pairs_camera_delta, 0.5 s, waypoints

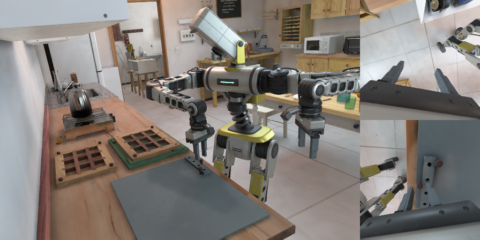R 88 148 1083, 10 94 31, -73 29 -63, 32. L 432 98 877, 10 94 32, 4 -32 95, 80. Base. Camera 544, -10 -94 -32

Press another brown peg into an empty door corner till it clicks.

R: position x=+1 y=+11 z=+4 rotation rx=-0.1 ry=+0.0 rz=+0.1
